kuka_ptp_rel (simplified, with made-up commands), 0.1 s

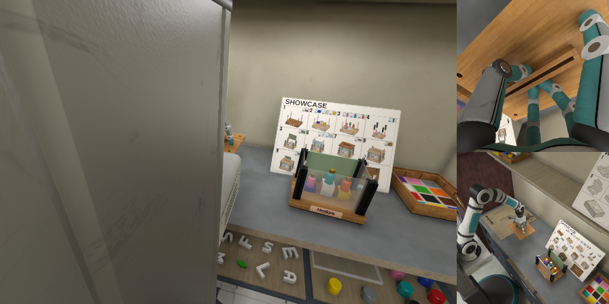R joints -8 30 111 0 39 12, 553 71 177, 0 0 -100, 100 -8 0, 17, tips 0 -17 146, 89 -29 145, 9 14 145, -8 14 145, -89 -29 145. Torso joints 824. Base. Camera -141 -151 486, 87 19 -46, 24 -97 6

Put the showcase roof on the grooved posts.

PTP_REL {A1 3.11, A2 -1.05, A3 0.20, A4 -0.05, A5 1.07, A6 -3.08}
GRIP(1.9)
